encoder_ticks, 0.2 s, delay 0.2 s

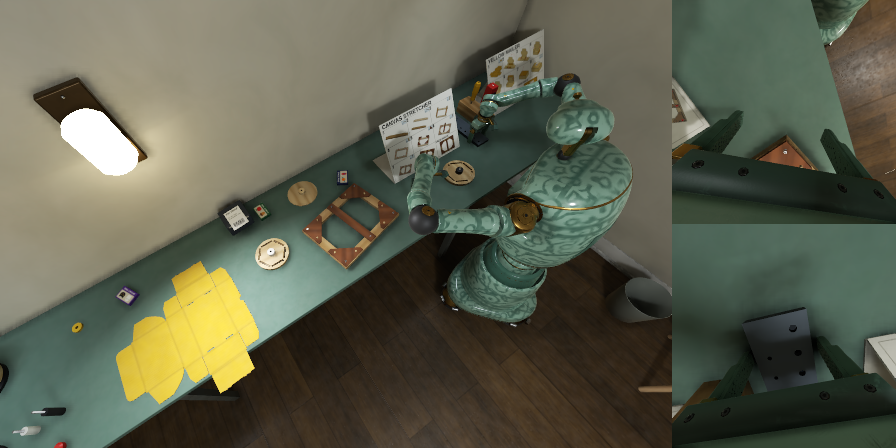R joints 110 54 -116 98 -113 81 -150, 524 -318 794, 1 0 -100, 17 98 0, 88. L joints 128 56 -118 121 -109 92 -104, 450 253 898, -1 -1 -100, -68 73 0, 108. Torso joints 221. Base. Camera 60 965 1999, 43 -28 -86, -67 -74 -9
3294,2666,727,3167,763,2970,344,88,3500,2685,709,3421,809,3091,865,108,221,0,0,2048

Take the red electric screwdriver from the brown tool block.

3342,2681,740,3180,770,3034,404,88,3499,2684,709,3421,809,3091,865,108,221,0,0,2048
